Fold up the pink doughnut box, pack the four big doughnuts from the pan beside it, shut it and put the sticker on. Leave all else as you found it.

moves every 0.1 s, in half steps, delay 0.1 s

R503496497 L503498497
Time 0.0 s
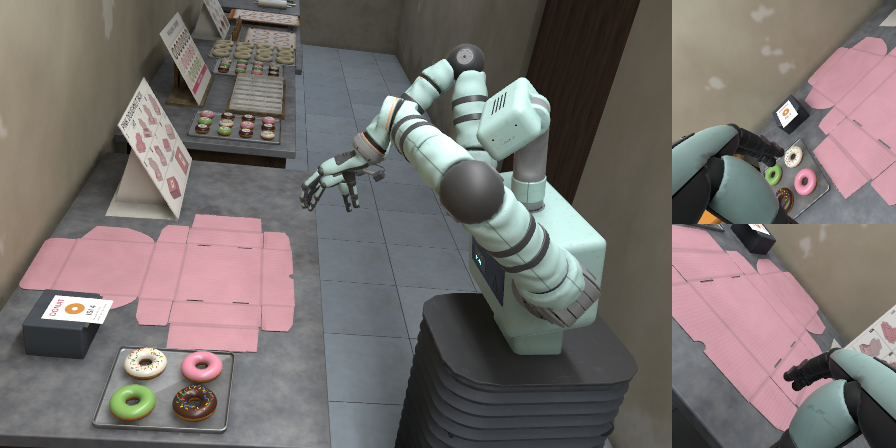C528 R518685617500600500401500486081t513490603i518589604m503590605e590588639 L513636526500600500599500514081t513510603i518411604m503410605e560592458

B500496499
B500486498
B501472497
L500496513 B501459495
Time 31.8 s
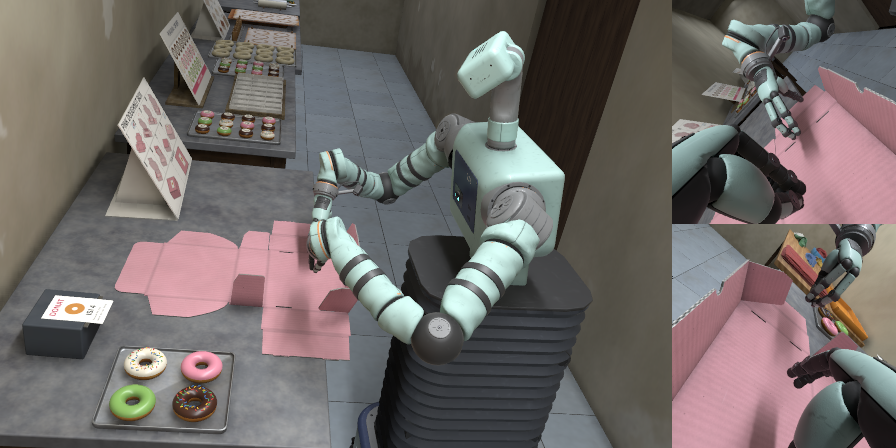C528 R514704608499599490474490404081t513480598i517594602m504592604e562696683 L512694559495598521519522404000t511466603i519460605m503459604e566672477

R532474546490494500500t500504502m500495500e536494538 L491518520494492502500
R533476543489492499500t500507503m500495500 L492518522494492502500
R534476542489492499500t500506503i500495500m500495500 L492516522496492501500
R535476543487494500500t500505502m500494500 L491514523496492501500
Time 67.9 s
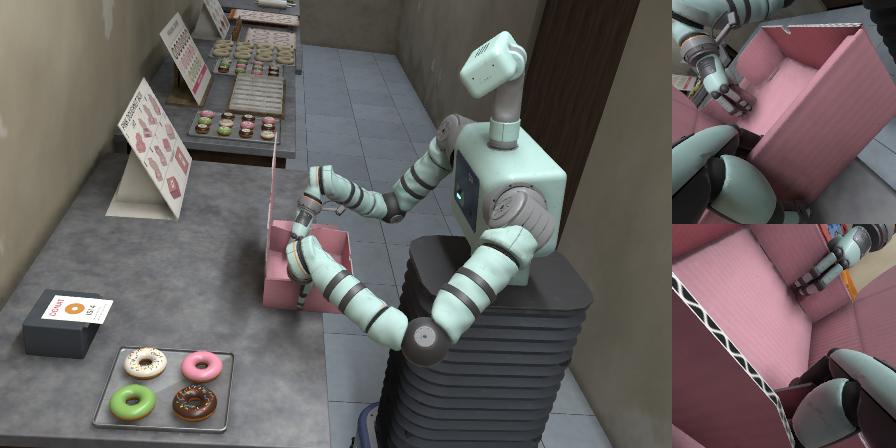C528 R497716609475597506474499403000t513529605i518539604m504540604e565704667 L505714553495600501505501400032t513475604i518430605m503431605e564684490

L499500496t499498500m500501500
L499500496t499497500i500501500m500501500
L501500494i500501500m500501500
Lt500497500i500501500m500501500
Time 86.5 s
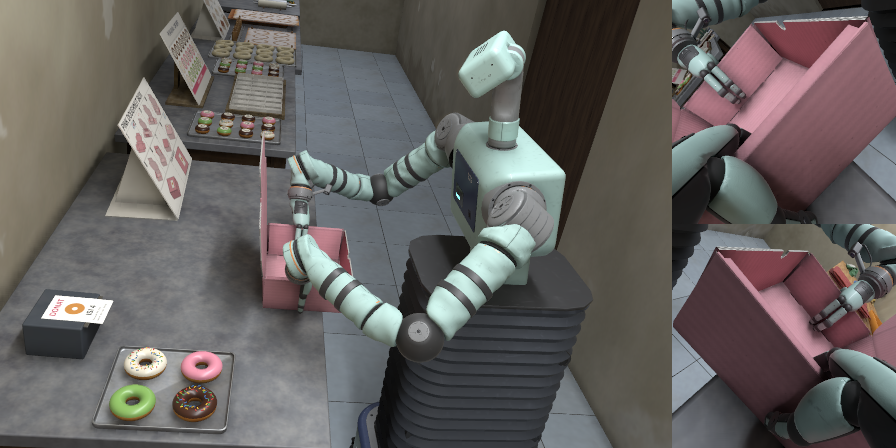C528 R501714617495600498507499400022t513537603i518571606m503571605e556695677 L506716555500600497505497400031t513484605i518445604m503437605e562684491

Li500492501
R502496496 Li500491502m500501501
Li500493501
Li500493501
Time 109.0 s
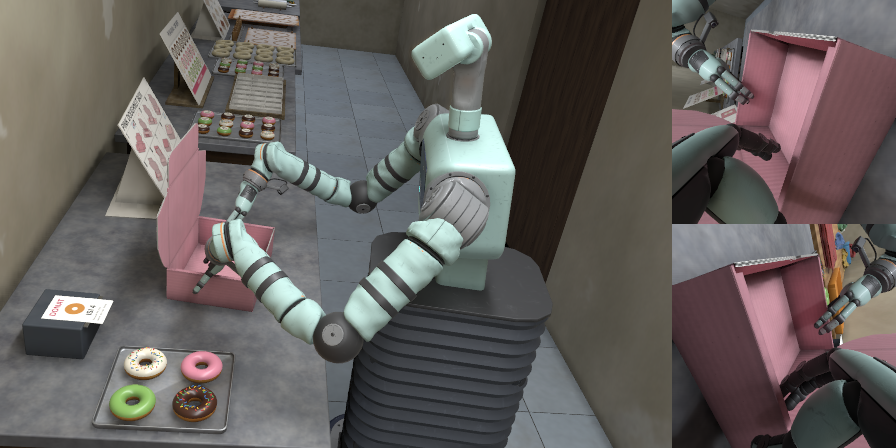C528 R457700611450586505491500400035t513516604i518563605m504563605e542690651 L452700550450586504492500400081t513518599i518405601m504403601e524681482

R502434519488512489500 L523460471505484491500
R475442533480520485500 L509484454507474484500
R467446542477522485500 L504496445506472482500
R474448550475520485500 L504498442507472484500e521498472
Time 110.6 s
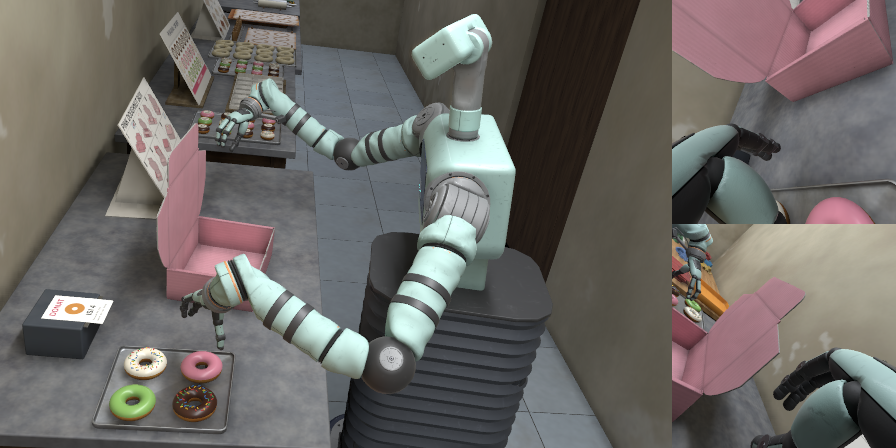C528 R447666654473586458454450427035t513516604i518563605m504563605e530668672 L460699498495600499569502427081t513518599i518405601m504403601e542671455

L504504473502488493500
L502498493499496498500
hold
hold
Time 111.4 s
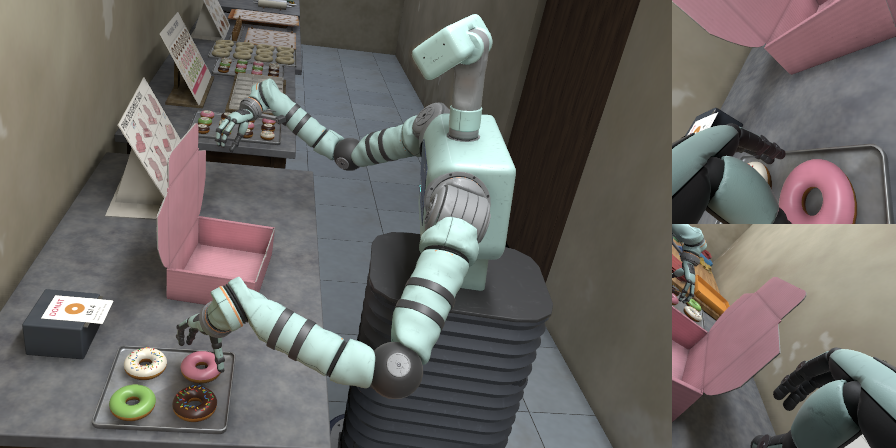C528 R447666654473587458453450427035t513516604i518563605m504563605e530668671 L461709492500600500575500433081t513513602i518417606m504410604e546674455

L501526502t500489501m500511500
L503512500t500494500i500497500m500511500
Lt500507498m500506500
Lt500496501i500505500m500500501
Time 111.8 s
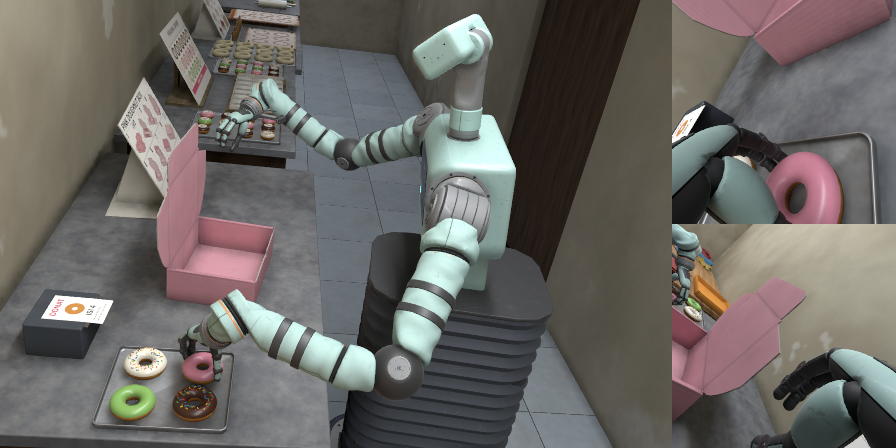C528 R447666654473587458453450427035t513516604i518563605m504563605e530668671 L461714493500600500575500433072t512505604i518420605m504421605e547677457

Lt501489502i500509501m500501501
Lt501482502i500510500m500501500
Lm500504500
hold
Li500509501
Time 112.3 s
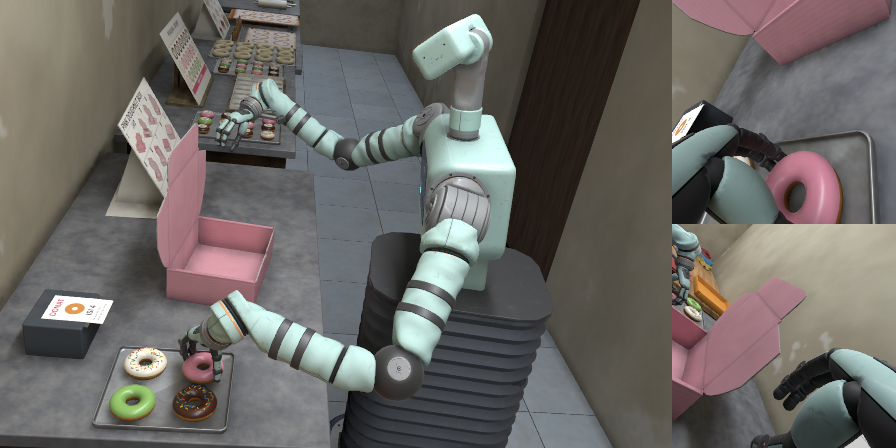C528 R447666654473587458453450427035t513516604i518563605m504563605e530668671 L461714492500600500575499433069t513504604i518422605m504422605e547677457

Lm500504500
hold
hold
L500490500
L500480500
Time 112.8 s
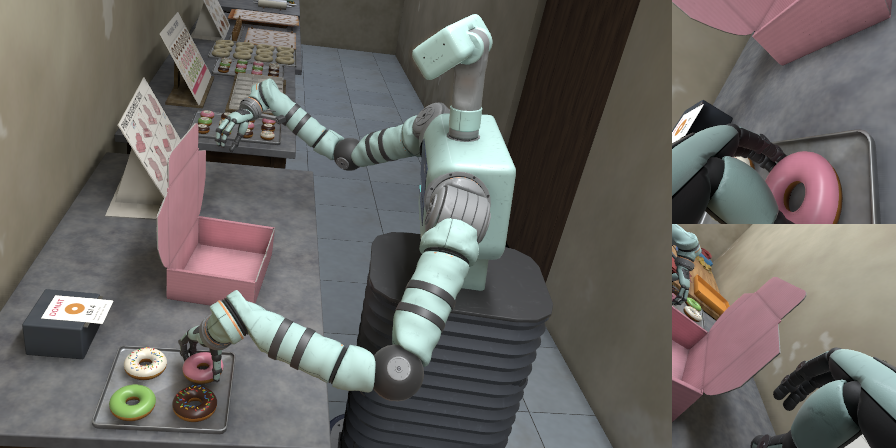C528 R447666654473587458453450427035t513516604i518563605m504563605e530668671 L461714492500600500575499433066t513502604i518424606m504423605e547677457

L503466500
L502454506i499508500m500504500
L496448542
L492450579500502500500
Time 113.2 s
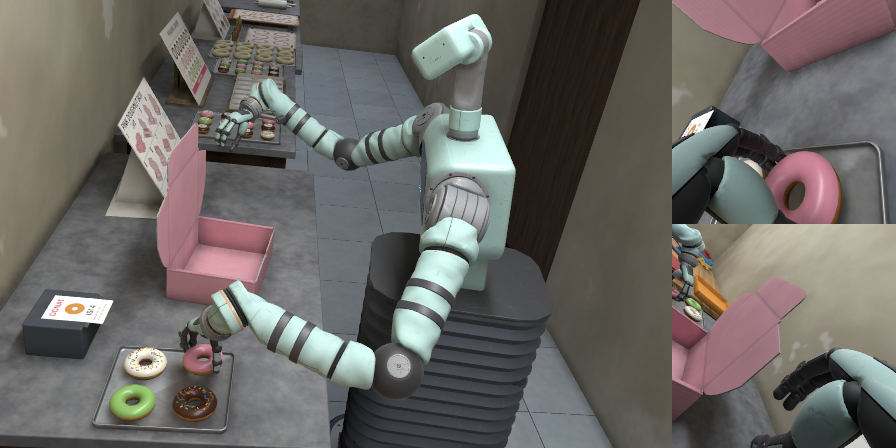C528 R447666654473587458453450427035t513516604i518563605m504563605e530668671 L461708493500600500575500433064t513501605i518424606m504424605e546674455

L490454596502504499500e449500529
L493456599502506499500e444502536
L497458601502508499500t500488501i500508500e442498537
L498462599502508499500e442496542
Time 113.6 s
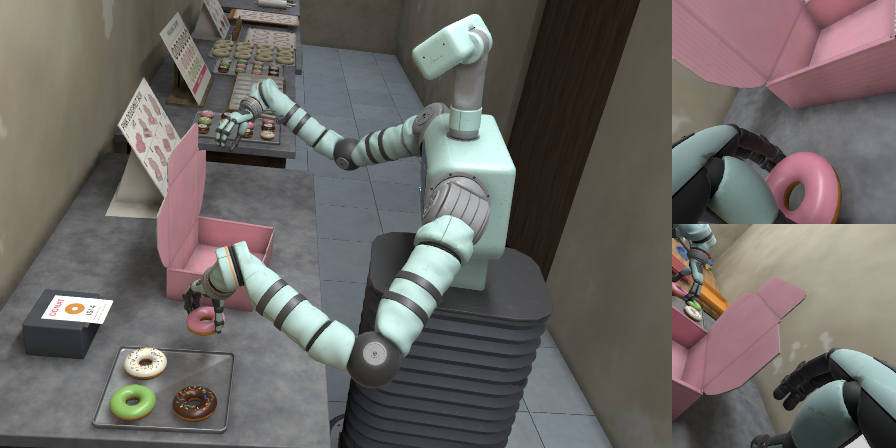C528 R447666654473587458453450427035t513516604i518563605m504563605e530668671 L459698512501600500573499432063t513500605i517425606m504425606e535673460

L500466601503510497500e442496550
L499470604503512497500e442496555
L499476604502512499500e444498561
L497480603502512499500e448498566
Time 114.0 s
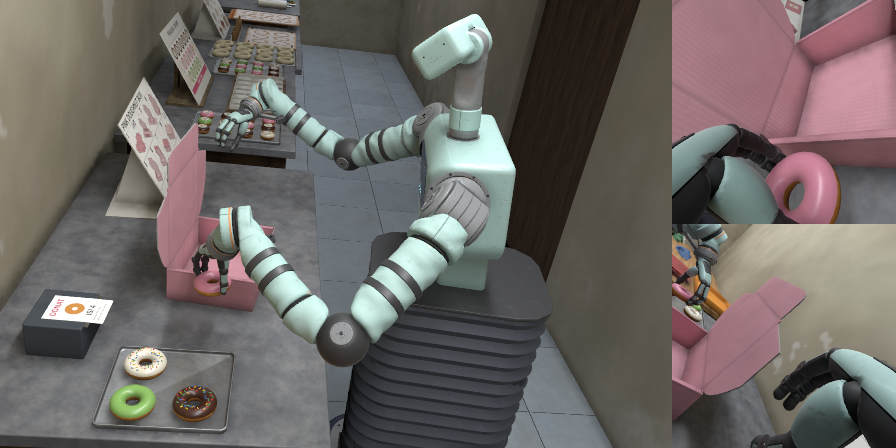C528 R447666654473587458453450427035t513516604i518563605m504563605e530668671 L458692535503600500568498426061t513499605i517426606m504425606e523672471

R503496500 L494484603503514497500e451496573
L492488604503514500500
L489494604501514502500
L485498602501514502500
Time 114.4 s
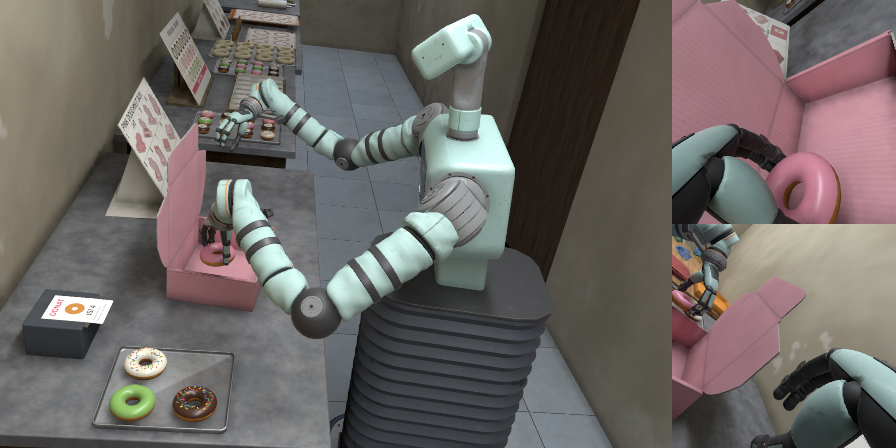C528 R447666654473587458453450427035t513516604i518563605m504563605e530668672 L457689559504600501560498420061t513499605i517426606m504425606e512670486

L480502602503514503500
L476506600501514504500
L472508598499512506500
L470510589501510507500t499490500m500503499
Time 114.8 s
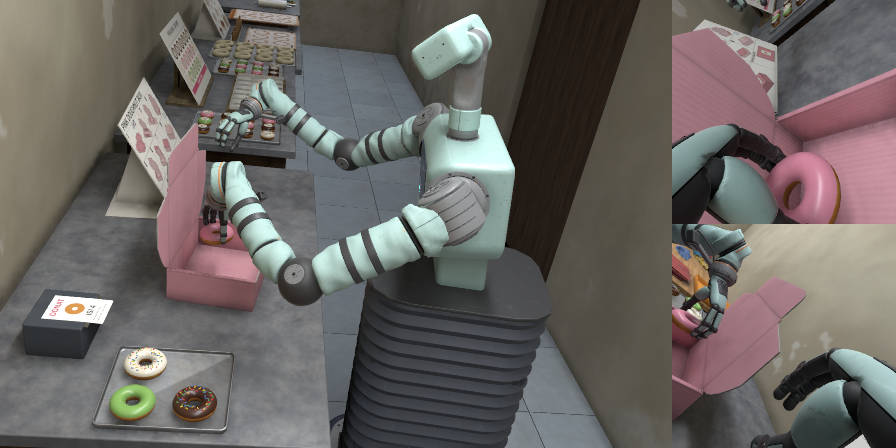C528 R447666654473587458453450427035t513516604i518563605m504563605e531668672 L452690582503600500550498414061t513499605i517426606m504425606e504667506

L482506554501506507500
hold
hold
hold
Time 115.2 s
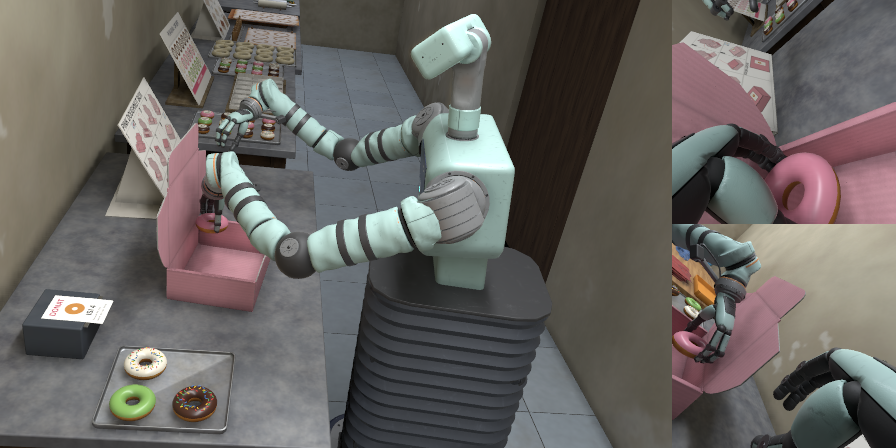C528 R447666655473587458453450427035t513516604i518563605m504563605e531668672 L448692595500600499546499411060t512499605i517426606m504425605e502663518

hold
hold
Lt501490500
L500496497
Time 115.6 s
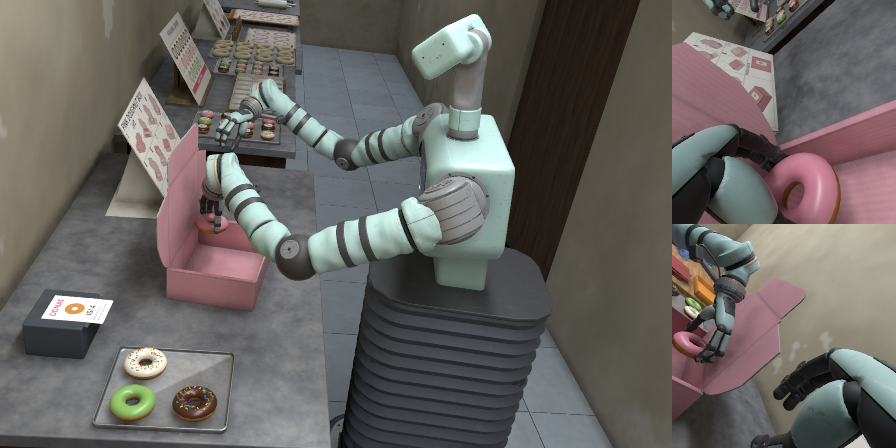C528 R447666654473587458453450427035t513516604i518563605m504563605e531668672 L448692595500600500546500411060t511499605i517426606m504425605e502663518

hold
hold
hold
hold
L506530501
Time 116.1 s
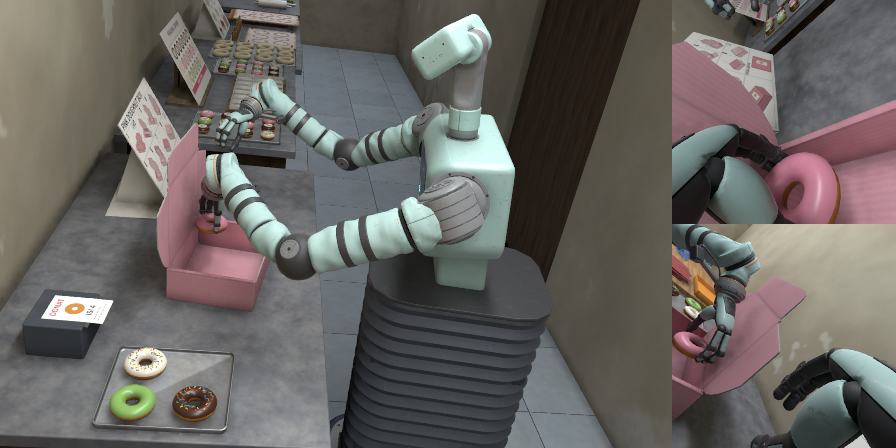C528 R447666654473587458453450427035t513516604i518563605m504563605e531668672 L447692595500600500546500411060t512499604i517426606m504425605e502663518

L507562502
L504570502t502491501
L502568499
L503558497
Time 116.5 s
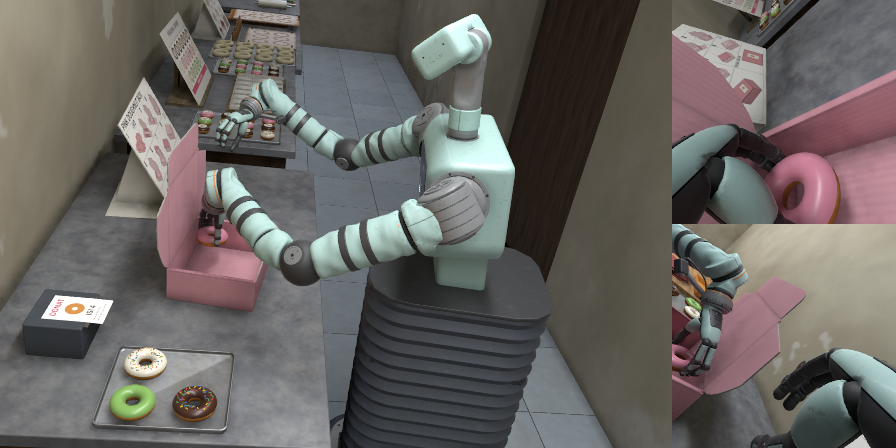C528 R447666654473587458453450427035t513516604i518563605m504563605e531668672 L448703595500600500546500411060t512499604i517426606m504425605e505668519

L503542497t501489500i500508499m499504500
L503524497
L503512497
hold
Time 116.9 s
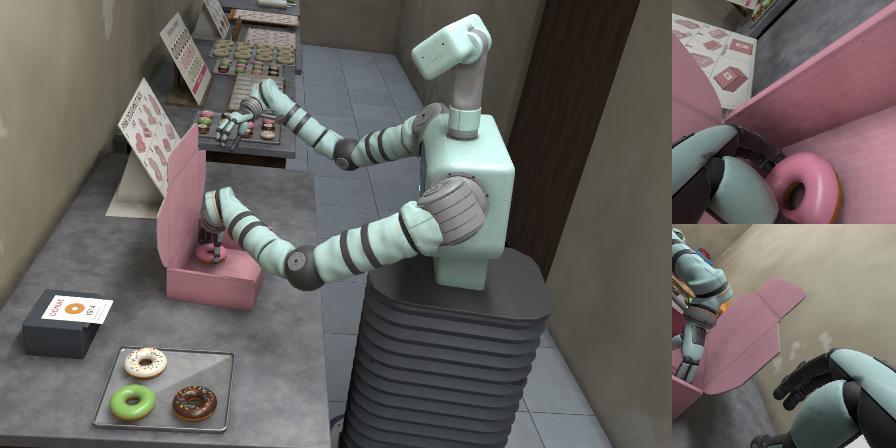C528 R447666654473587458453450427035t513516604i518563605m504563605e531668672 L448714595500600500546500411060t513499605i517427605m503426605e507671521

hold
hold
Lt499488500i500507500m500502500
hold
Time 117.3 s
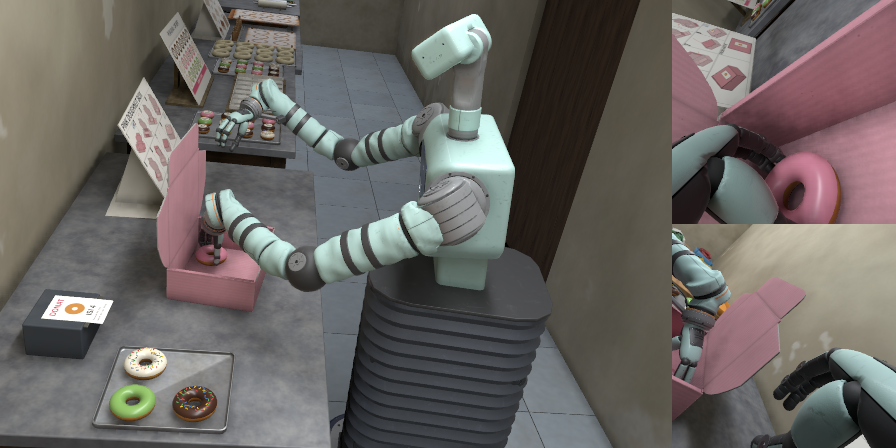C528 R447666654473587458453450427035t513516604i518563605m504563605e531668672 L448714595500600500546500411059t513499604i517427605m503427605e508671521

L503496497
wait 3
Lt500492500i500506500
Lt500497500i500502500m500501500
Lt500501500i500499500m500499500
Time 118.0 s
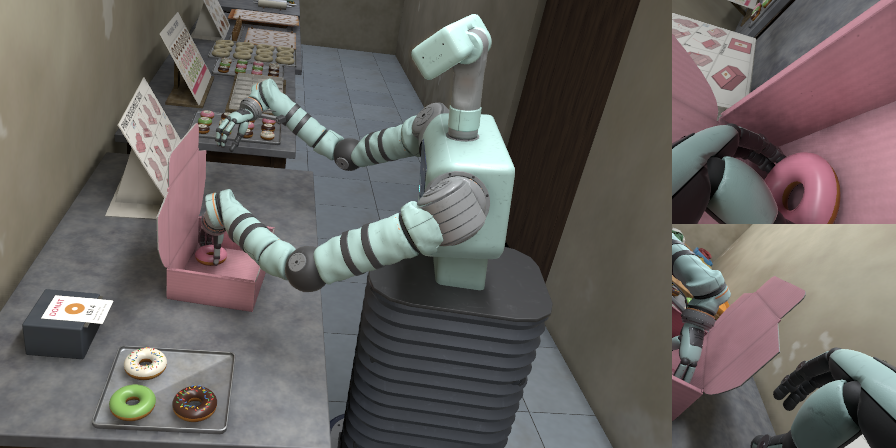C528 R447666654473587458453450427035t513516604i518563605m504563605e531668672 L448714595500600500546500411060t512499604i517427605m503427605e508671521

L503494497t500501500
Lt500501500i500498500m500498500
Lt500502500i500498500m500497500
Lt500504500i500494500m500494500
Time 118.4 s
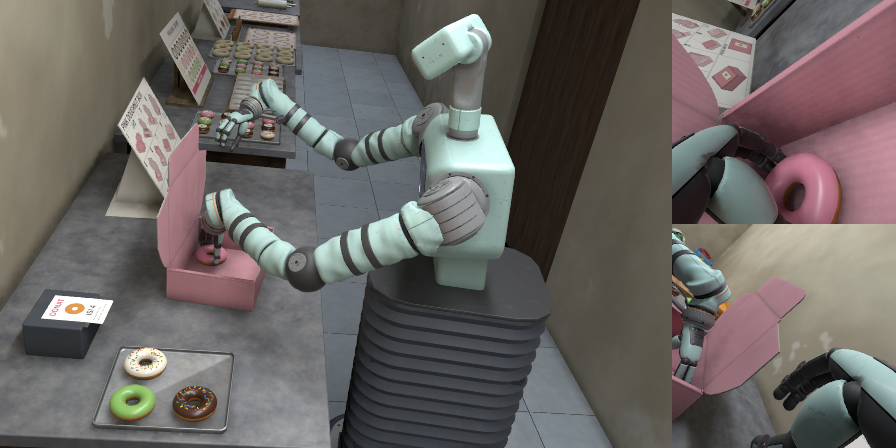C528 R447666654473587458453450427035t513516604i518563605m504563605e531668672 L448714595500600500546500411064t512501604i518425605m503425605e508671520

Lt501509499i500487500m500489500
Lt501513497i500484498m500485499
Lt500514495i500485495m500484496
Lt500509496i500492495
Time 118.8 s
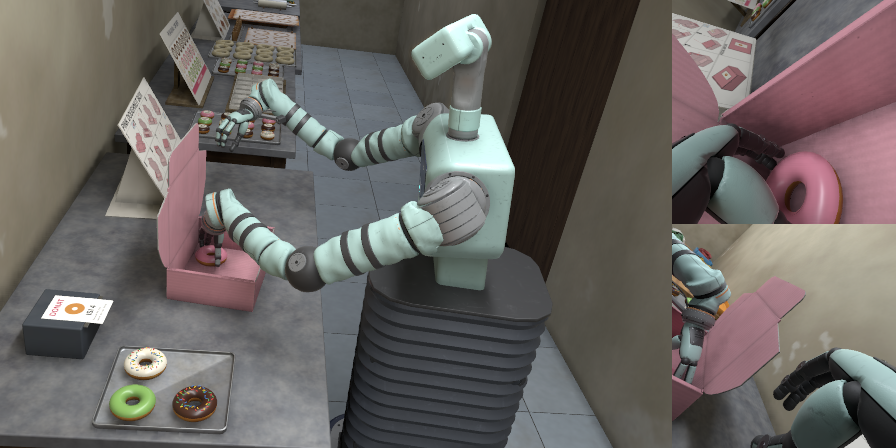C528 R447666654473587458453450427035t513516604i518563605m504563605e531668672 L448714595500600500546500411081t512512602i518410604m503411605e508671520

Lt500504498i500493496
hold
hold
hold
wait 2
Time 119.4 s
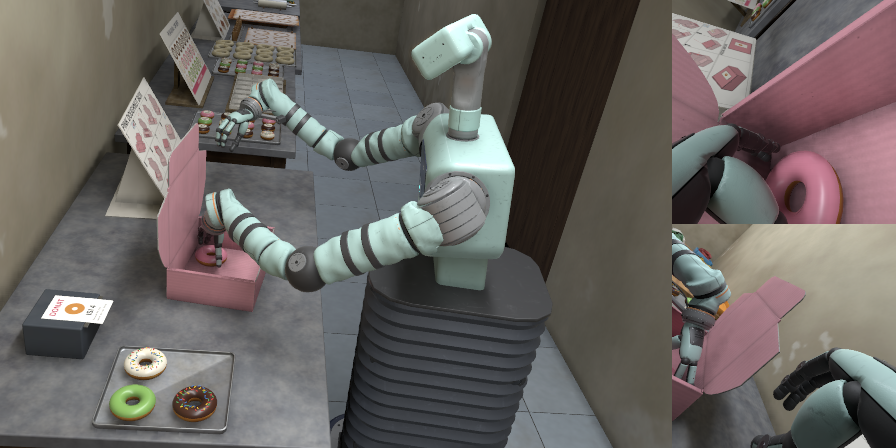C528 R447666654473587458453450427035t513516604i518563605m504563605e531668672 L448714595500600500546500411081t512518600i518404601m503403601e508671520

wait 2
L502494499
L502488499i500497498
L503470497
L503450497
L503430497
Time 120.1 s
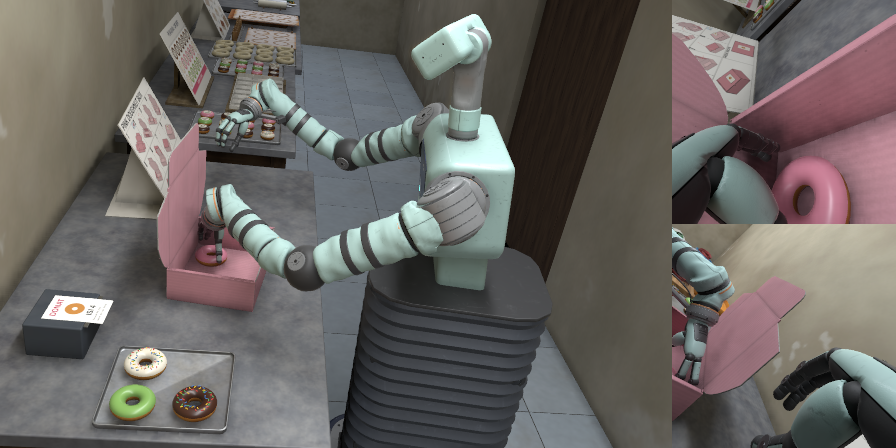C528 R447666654473587458453450427035t513516604i518563605m504563605e531668672 L448710595500600500546500411081t512518600i517405601m503403601e507670520

L505418493
L516436459500496500500
L528464418498490501500
L533478395497488503500
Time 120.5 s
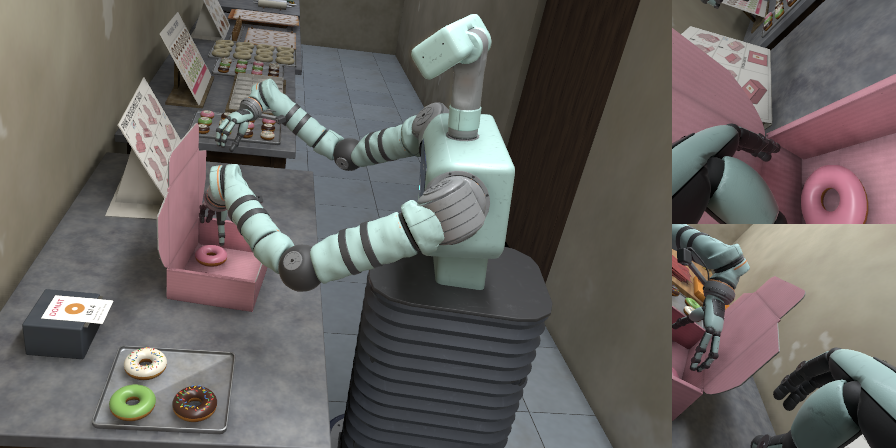C528 R447666655473587458453450427035t513516604i518563605m504563605e530668671 L450696589499600499548500413081t512518600i517405601m503403601e504667515

L530484391497488500500
L520488391499486498500
L511490390499486498500
L503494389499488498500
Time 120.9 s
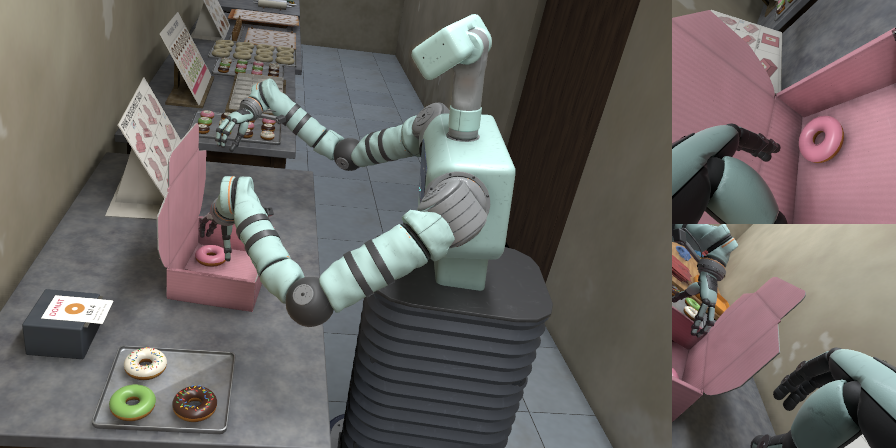C528 R447666654473587458453450427035t513516604i518563605m504563605e530668672 L455693566497600498557500418081t512518600i517405601m503403601e510671494

L493496390500488500500
L484500389502488499500
L477502390502488499500
L470506393502488499500
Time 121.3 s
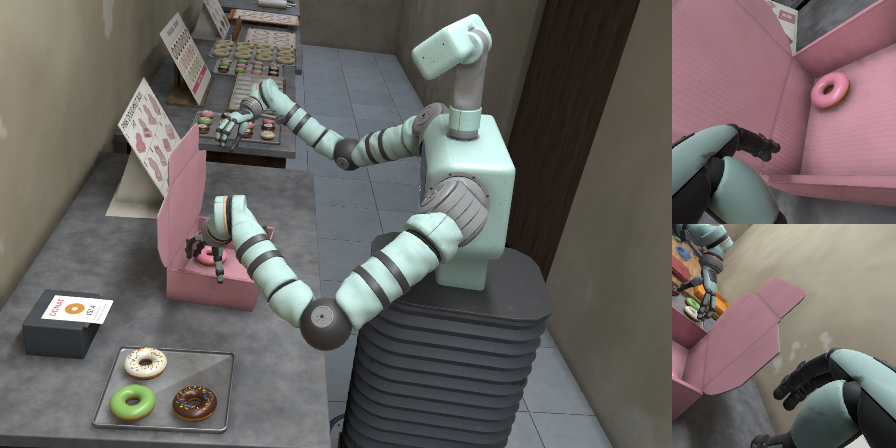C528 R447666654473587458453450427035t513516604i518563605m504563605e530668672 L452693541498600499564501424081t512518600i517404601m503403601e517670476

L466510396500490497500
L465512397500492497500
L463512398500490500500e512496483
L465514400500490500500
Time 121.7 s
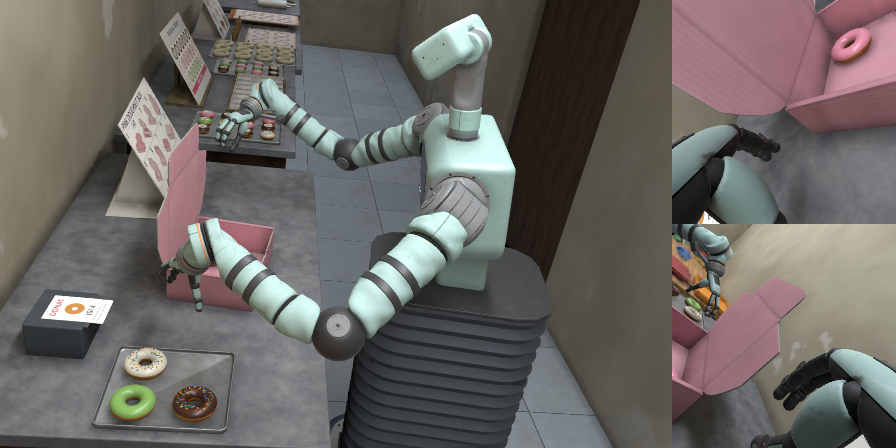C528 R447666654473587458453450427035t513516604i518563605m504563605e530668671 L444695518499600500570501428081t512518600i517404601m503403601e522667467

L466516399500492500500
L468516397500494500500
L473518403497494500500
L483510439
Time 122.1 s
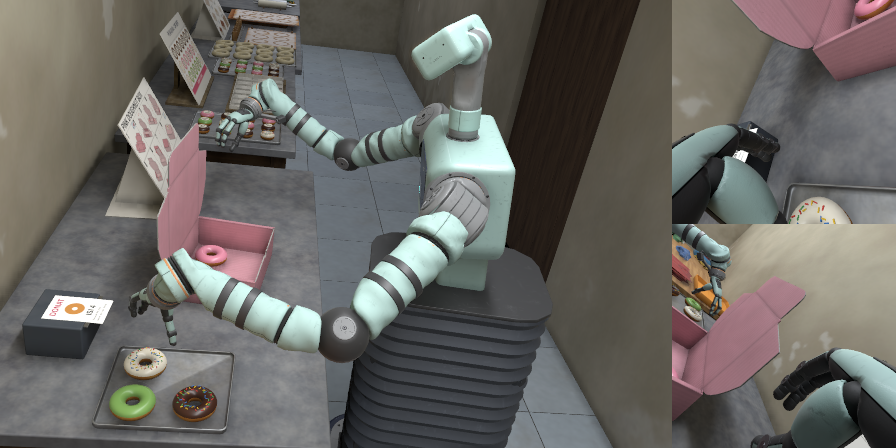C528 R447666654473587458453450427035t513516604i518563605m504563605e530668672 L436700496500600501574501432081t512518600i517404601m503403601e523666464

hold
hold
hold
L503498500
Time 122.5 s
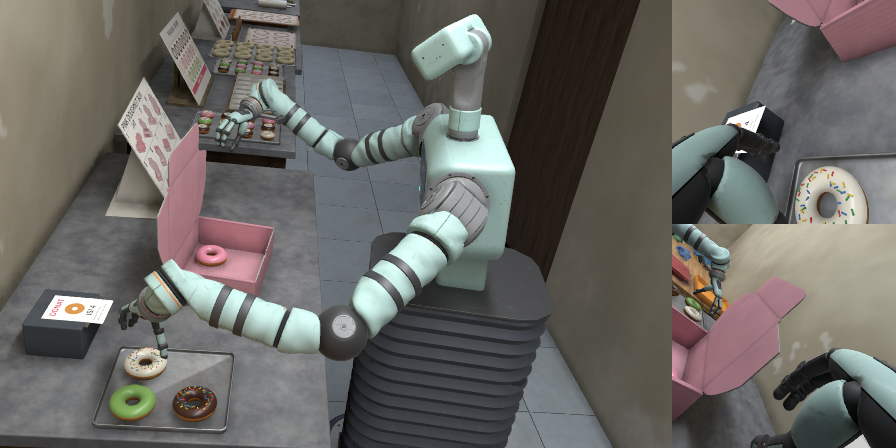C528 R447666654473587458453450427035t513516604i518563605m504563605e530668672 L435701490500600500574500433081t512518600i517404601m503403601e522664464

hold
hold
hold
hold
L501526502t500495503i500507503m501503502
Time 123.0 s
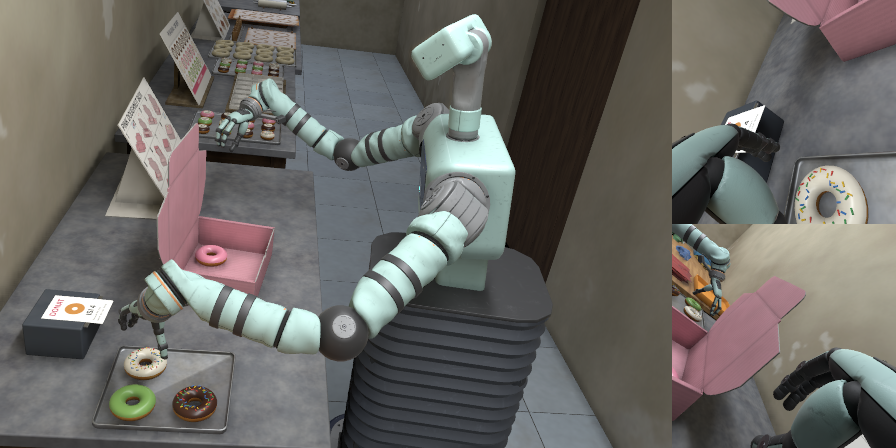C528 R447666654473587458453450427035t513516604i518563605m504563605e530668672 L435701490500600500575500433081t512518600i517403601m503403601e523664464

L501556502t500489505i500515505m501509504
L502556499t500485505i500517504m500512504
L502542499t500486503i500512501m500512502
L503526500i500507499m500511500
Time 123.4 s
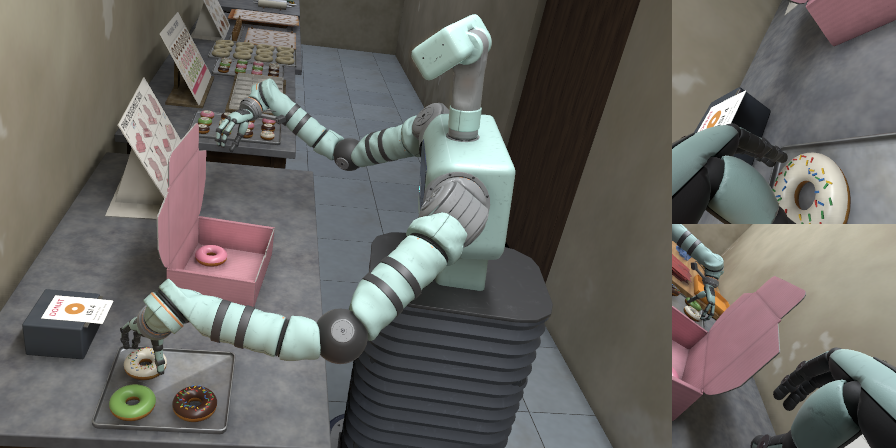C528 R447666654473587458453450427035t513516604i518563605m504563605e530668672 L435712490500600500575500433078t512507604i517420607m503413605e523668467

L503510500t500500499i500493499m500512500
L503504500t501504499i500499500m500499500
Lt501500501i500504501m500497501
Lt501493502i500509501m500498500
